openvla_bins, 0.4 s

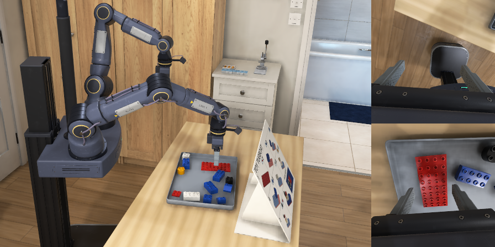R 135 152 1893, -2 91 42, -8 42 -90, 73. L -102 -170 2107, -3 91 42, 2 42 -91, 110. Camera 1798, 2 -91 -42

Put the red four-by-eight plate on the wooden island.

127 143 135 128 128 128 169 128 128 128 128 128 128 255
